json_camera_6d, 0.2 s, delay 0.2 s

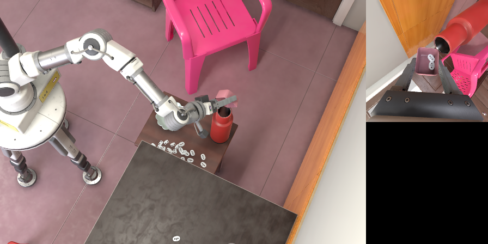R 151 -80 1789, 70 -28 65, -68 2 74, 54. Camera 1943, 0 -36 -93
{"arm": {"position": [0.151, -0.080, 1.789], "rotation": [0.224, 0.958, 0.177, -0.676, 0.022, 0.737], "gripper": 0.054}}

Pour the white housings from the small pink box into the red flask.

{"arm": {"position": [0.149, -0.074, 1.786], "rotation": [0.220, 0.926, 0.307, -0.623, -0.108, 0.775], "gripper": 0.044}}
